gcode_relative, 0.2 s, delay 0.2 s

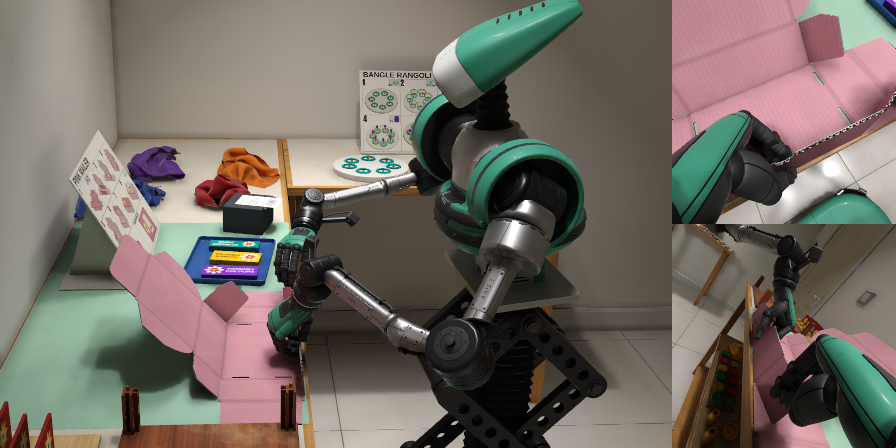R 375 -185 863, 16 45 -88, 30 83 47, 0, tips 11 47 119, 21 42 122, 3 52 126, -12 49 120, -28 53 109. L 400 -8 827, -36 -37 -86, -93 18 32, 0, tips 16 -38 122, 21 -51 125, 5 -52 122, -13 -52 120, -27 -52 109. Base. Camera 627 1631 1688, -17 -92 -35, -99 17 3

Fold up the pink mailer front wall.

T1 G91 G1 X14.0 Y26.0 Z0.1 A-0.1 B-0.1 C6.2 S0.3
T1 M100 (thumb) 0.1 -2.5 0.6
T1 M100 (index) -0.2 1.6 0.2
T1 M100 (middle) 0.2 1.0 0.0
T2 M100 (thumb) 1.6 -1.8 -2.0
T2 M100 (index) -0.1 -1.1 0.9
M100 (base) 0.0 -0.1 -0.1
